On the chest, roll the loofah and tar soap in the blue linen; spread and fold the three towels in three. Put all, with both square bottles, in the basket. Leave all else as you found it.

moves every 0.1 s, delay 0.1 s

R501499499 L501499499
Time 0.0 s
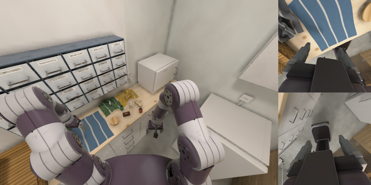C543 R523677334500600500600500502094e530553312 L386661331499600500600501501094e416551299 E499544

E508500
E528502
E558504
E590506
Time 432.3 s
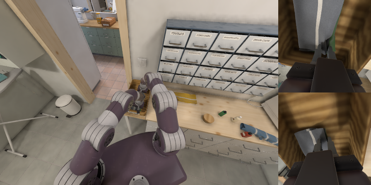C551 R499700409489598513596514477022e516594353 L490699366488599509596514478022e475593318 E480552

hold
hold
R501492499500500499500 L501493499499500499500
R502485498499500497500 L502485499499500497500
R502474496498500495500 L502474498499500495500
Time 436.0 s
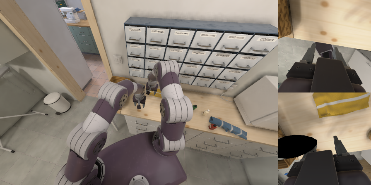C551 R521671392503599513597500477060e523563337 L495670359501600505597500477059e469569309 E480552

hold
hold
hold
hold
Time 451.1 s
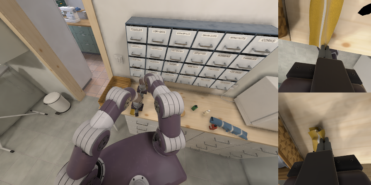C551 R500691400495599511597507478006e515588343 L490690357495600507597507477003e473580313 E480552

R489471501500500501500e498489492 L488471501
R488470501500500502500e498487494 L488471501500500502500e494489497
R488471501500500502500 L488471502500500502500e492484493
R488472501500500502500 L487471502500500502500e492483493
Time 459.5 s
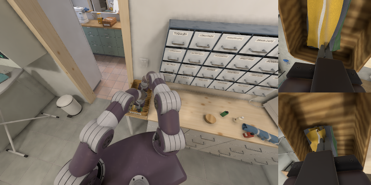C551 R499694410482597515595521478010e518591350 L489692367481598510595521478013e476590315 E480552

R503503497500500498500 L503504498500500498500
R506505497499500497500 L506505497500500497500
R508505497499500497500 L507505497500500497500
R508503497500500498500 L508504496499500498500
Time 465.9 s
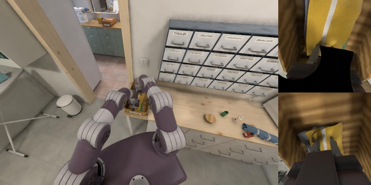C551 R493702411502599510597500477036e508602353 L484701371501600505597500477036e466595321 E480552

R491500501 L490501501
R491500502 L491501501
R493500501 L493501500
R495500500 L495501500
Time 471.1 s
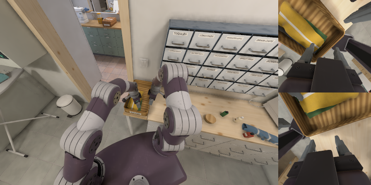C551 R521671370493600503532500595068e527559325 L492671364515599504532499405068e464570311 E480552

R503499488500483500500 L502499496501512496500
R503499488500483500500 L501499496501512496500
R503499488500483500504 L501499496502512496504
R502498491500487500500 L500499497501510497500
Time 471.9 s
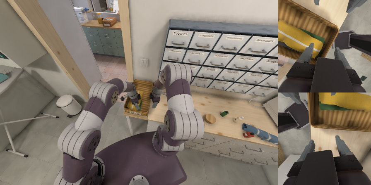C551 R524671363492600500495500600072e529557322 L493671362524597501505500400072e461570312 E480552

R499499499
hold
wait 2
B498495493
B494486480
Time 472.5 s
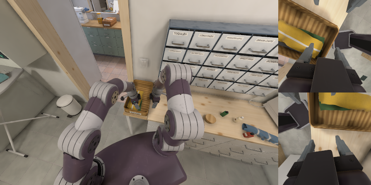C551 R524671363493600500496500600072e530557321 L493671362524597501505500400072e463570312 E480552

B490477467
B486468455
B483461444
B480455435
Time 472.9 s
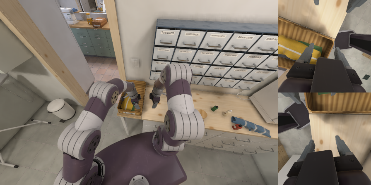C551 R524671363493600500496500600072e534557320 L493670362524597501504500400072e467570312 E480552

B477451430
L500499498 B476449427
B477450427
B477451429
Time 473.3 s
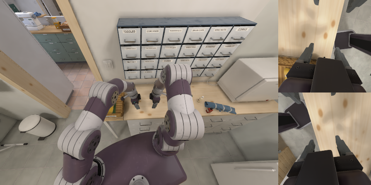C551 R524671363492600500496500600072e529557321 L493671361524597501504500400072e461570311 E480552

B479455435
B482461443
B485467452
B489476465
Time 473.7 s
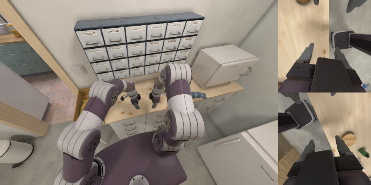C551 R523671363492600500496500600072e530557321 L492670362524597501504500400072e462570312 E480552

B494485478
B498493491
B500495499
B502490501
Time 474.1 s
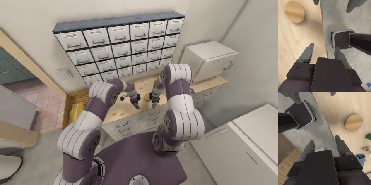C551 R522671363492600500496500600072e527557322 L491670362524597501505500400072e460570312 E480552

B503482501
B504474500
B505466500
B506460500
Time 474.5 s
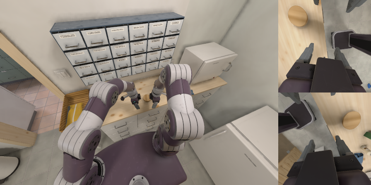C551 R524671364493600500496500600072e532557323 L493670362524597501505500400072e464570313 E480552

B507454500
B508450500
B508445500
B508440499
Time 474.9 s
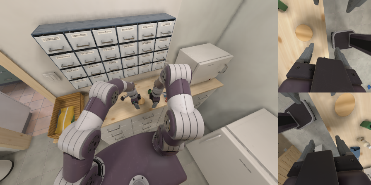C551 R524671364493600500496500600072e532557324 L493670362524597501505500400072e465570314 E480552

B509438499
B510436500
B510435500
B510434499
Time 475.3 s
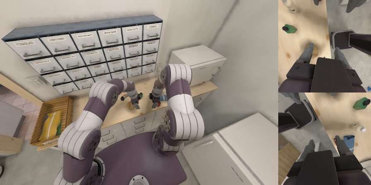C551 R524671363492600500496500600072e528557322 L493670362524597501505500400072e461570312 E480552

B509435499
B509436500
B509437500
B509441499
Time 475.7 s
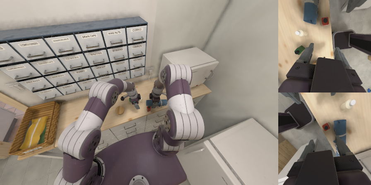C551 R524671363493600500496500600072e532557323 L493670362524597501505500400072e465570313 E480552

B508446499
B508449500
B507454500
B506460500
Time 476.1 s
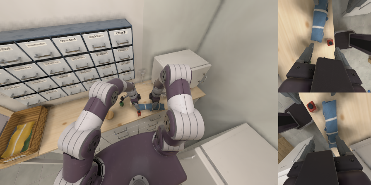C551 R523671363492600500496500600072e528557321 L492671362524597501505500400072e461570311 E480552

B505467500
B504474500
B502481500
B501489500
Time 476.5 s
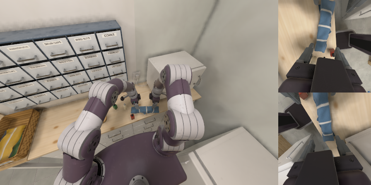C551 R523671363492600500496500600072e528557321 L492671362524597501504500400072e461570311 E480552

hold
hold
hold
hold
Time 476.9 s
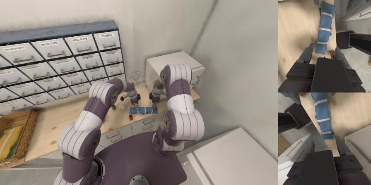C551 R523671363493600500496500600072e528557321 L492670362524597501505500400072e461570311 E480552

hold
E502500
E515500
E531500
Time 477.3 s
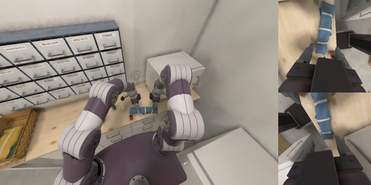C551 R524671363492600500496500600072e529557322 L493671362524597501504500400072e462570312 E480552

E537500
E528500
hold
hold
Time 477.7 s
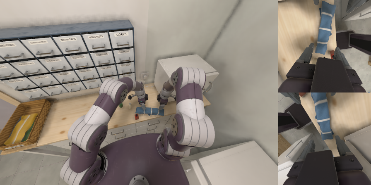C551 R541671358493600501509500600072e540557316 L510671361524597497491500400072e472570316 E488552

hold
hold
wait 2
R498503499 L499503500
R497509500 L499507500
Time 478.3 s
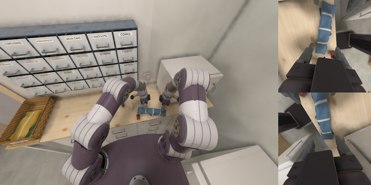C551 R542671358493600501511500599072e541557316 L511671361524597497489500401072e473570316 E489552

R496516502 L499514501
R496522502 L499520502
R496525502 L499523502
R496526502 L499524501501501500500
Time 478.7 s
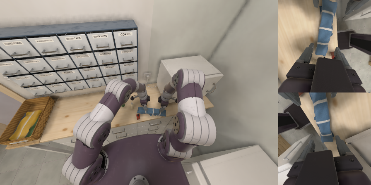C551 R541678359493600500511500599072e541562320 L511677362524597497489499401072e474575318 E489552

R497525501 L499523501
R498525500 L499524500
R498525499 L499524499
R499526499 L498526499
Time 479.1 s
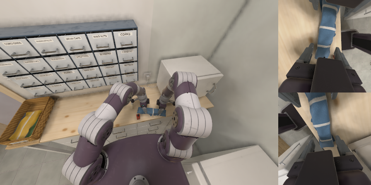C551 R540690359493600500511500599072e541570327 L511688363524597497488500401072e475583321 E489552

R499526499501501499500 L499526499
R499524499 L499525499
R499518499 L499519498
R500511499 L499511499
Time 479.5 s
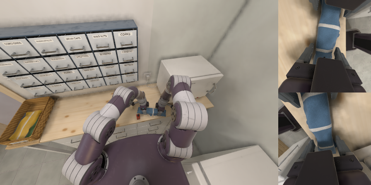C551 R539702359493600500511500599072e541580332 L511700363523597497488500401072e476592323 E489552

R500504499 L499504499
hold
R499499499
hold
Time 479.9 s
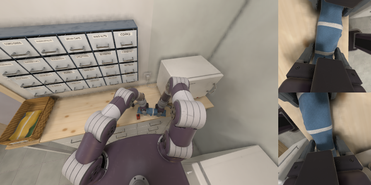C551 R539705360493600501512500599072e541582333 L511703363524597497488500401072e476595324 E489552

R499499499500500500497 L500499499500500500497
hold
R500499499500500500497 L499499499500500500497
L499499499
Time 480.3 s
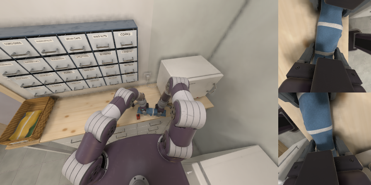C551 R539705359493600501512500599066e541582333 L511703363524597497488500401066e477595324 E489552

R499499499500500500496 L499499499500500500496
hold
R499499499500500500497 L499499499500500500497
hold
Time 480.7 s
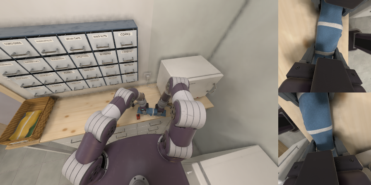C551 R539705359493600501512500599059e541583333 L511703363523597497488500401059e477595324 E489552

R500498499500500500497 L500499499501500499497
hold
R499499499501500500497 L499499499500500500497
hold
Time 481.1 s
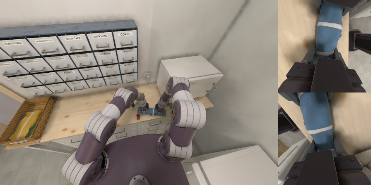C551 R539705359493600501512500599053e541582333 L511703363524597498488500401053e476595324 E489552

R499499499500500500497
hold
hold
hold
R500499499500500500497 L499499498500500500497
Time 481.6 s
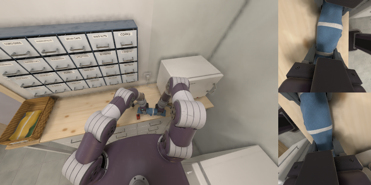C551 R539705359493600501512500599050e541582333 L511703363524597497488500401053e476595324 E489552

hold
R499499499500500500497 L500499499500500500497
L500499499500500500497
R499499499500500500497 L499499499500500500497
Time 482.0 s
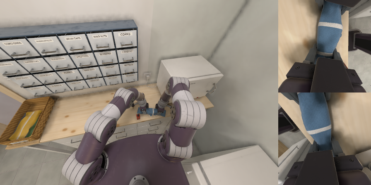C551 R540705360493600501512500599045e541582333 L511703363524597497489500401049e477595324 E489552

hold
R499499499501500500497 L499499499500500500497
hold
hold
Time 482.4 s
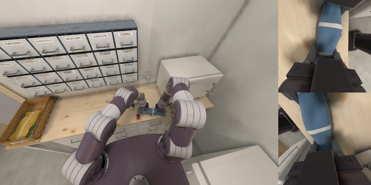C551 R539705360493600501511500599044e541582333 L511703363524597497488500401048e476595324 E489552

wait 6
L500500499
hold
hold
R499499499500500500497 L499499499
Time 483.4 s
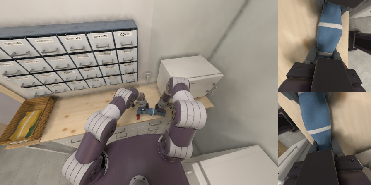C551 R539705360493600501511500599044e541582333 L511703363524597497488500401048e477595324 E489552

hold
hold
hold
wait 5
R500495499 L499496499
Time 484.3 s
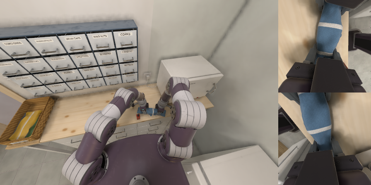C551 R539705360493600501511500599044e541582333 L511703363524597497488500401048e476595324 E489552

R500490499 L500491499
R499483499 L500483500
R499478499 L499477500
R499475499 L499474499
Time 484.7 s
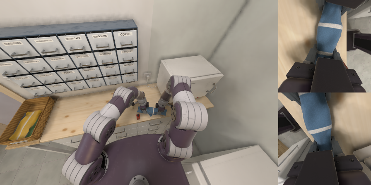C551 R539700359493600501512500599044e541579331 L511698363524597497488500401048e476592323 E489552

R499474500 L499474499
R499474500499499500500 L499474500500499500500
R498474500 L499474500
R498474501500499500500 L498474499500499500497
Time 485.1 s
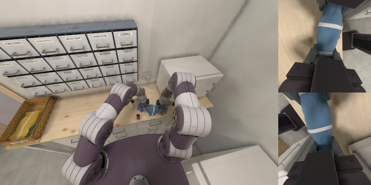C551 R539689360493600501511500599044e541570327 L511687363524597498490500401048e475583321 E489552

R498474500500498500500 L497474499500499500500
R497475500500498500500 L497476498500498500500
R496478501500497500497 L497478498500497500500
R496479503500494500500 L496479497500494500500
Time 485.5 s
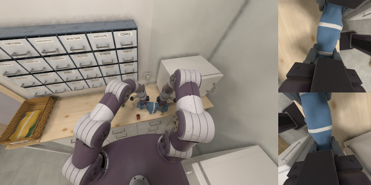C551 R538678361493600501508499600044e540563322 L510676363524597499492501400048e473575318 E489552

R495480503499490500500 L495480494499491500500
R493481504500486500500 L494481491500487500500
R492483505500484500500 L493483489500484500497
R493487504500487500500 L494487490500487500500
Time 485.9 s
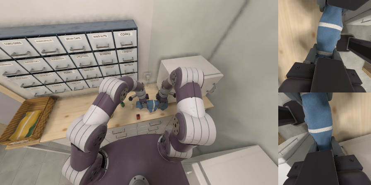C551 R536670363493600500491500600044e538558319 L508668360524597503509501400048e471567314 E489552

R495492502500492500500 L496492494500492500497
R498496501500496500500 L498496497499496500500
hold
hold
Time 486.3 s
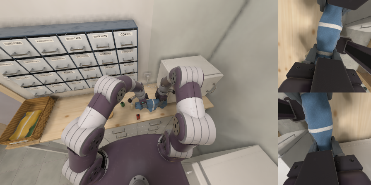C551 R535667364493600499480500598044e537557319 L507665359524597505520500402048e470563311 E489552

hold
hold
hold
hold
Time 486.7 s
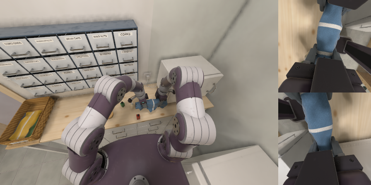C551 R535667364493600499480500598044e537557319 L507665358524597505520500402048e470563311 E489552

hold
hold
hold
hold
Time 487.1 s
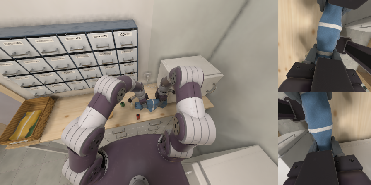C551 R535667364493600499480500598044e537557319 L507665358524597505520500402048e470563311 E489552

hold
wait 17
B500501500
B500502500
B499504500
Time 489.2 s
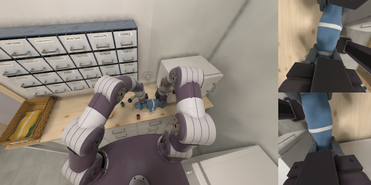C551 R535667364493600499480500598044e537557319 L506665358524597505520500402048e469563310 E489552

B499505500
B499506500
B498507500
B498508500
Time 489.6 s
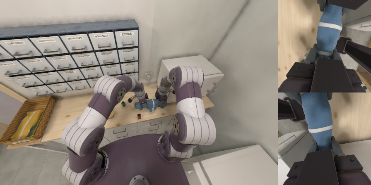C551 R535667364493600499480500598044e537557319 L506665358524597505520500402048e470563311 E489552

B498509500
B498510500
B498510500
B498510500
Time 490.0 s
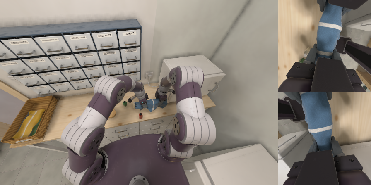C551 R535667364493600499480500598044e537557319 L507665358524597505520500402048e470563311 E489552

B498510500
B498510500
B498510500
B498509500
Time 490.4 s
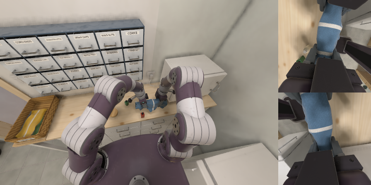C551 R535667364493600499480500598044e537557319 L507665358524597505520500402048e469563311 E489552

B499509500
B499508500
B498508500
B498507500
